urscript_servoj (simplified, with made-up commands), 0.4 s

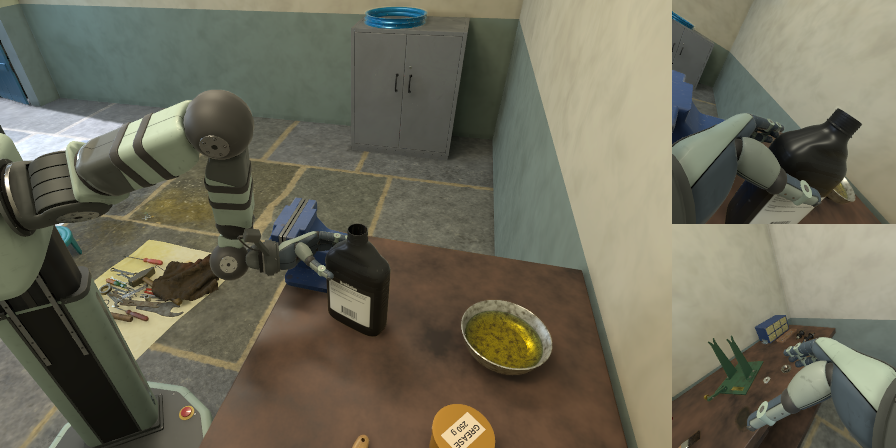R joints 142 46 77 128 48 14 43, 476 -34 384, 29 85 -44, 94 -33 -1, 81, tips 13 -10 103, 18 89 104, 3 90 105, -11 90 102. L joints 137 49 -58 135 -48 102 57, 228 615 141, 74 67 -9, 67 -74 0, 81, tips 12 10 103, 18 -89 104, 4 -90 105, -10 -90 102. Torso joints 748. Camera 755 417 644, -75 27 -60, 35 93 -2
right: servoj([2.4863, 0.8114, 1.3403, 2.2302, 0.8392, 0.2393, 0.7479])
right: rq_move(0)
right: set_thumb([0.013, -0.010, 0.103])
right: set_index([0.018, 0.089, 0.104])
right: set_middle([0.003, 0.090, 0.105])
right: set_ring([-0.011, 0.090, 0.102])
left: servoj([2.3859, 0.8520, -1.0197, 2.3533, -0.8439, 1.7741, 1.0005])
left: rq_move(0)
left: set_thumb([0.012, 0.010, 0.103])
left: set_index([0.018, -0.089, 0.104])
left: set_middle([0.004, -0.090, 0.105])
left: set_ring([-0.010, -0.090, 0.102])
set_torso([0.748])

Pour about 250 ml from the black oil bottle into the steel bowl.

right: servoj([2.4841, 0.8108, 1.3393, 2.2308, 0.8378, 0.2416, 0.7470])
left: servoj([2.5315, 0.5572, -1.3279, 2.4760, -0.9776, 1.5158, 0.9663])
left: rq_move(1)
left: set_thumb([0.012, 0.011, 0.103])
set_torso([0.749])
